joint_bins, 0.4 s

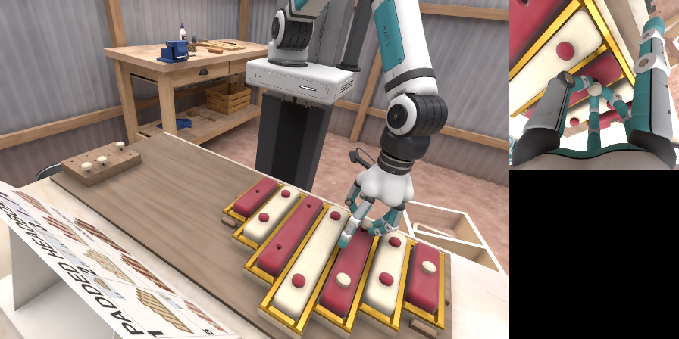R joints -48 48 90 0 41 -42, 455 437 85, 0 0 -100, 1 100 0, 19, tips 0 -17 146, 98 -32 141, 11 15 146, -10 14 145, -89 -29 145. Torso joints 718. Base. Camera 961 424 474, -73 -41 -54, -54 84 9

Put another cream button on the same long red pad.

128 131 127 128 126 128 8 128 122 131 127 128 129 132 132 131 126 131 129 128 128 128 128 128 128 128
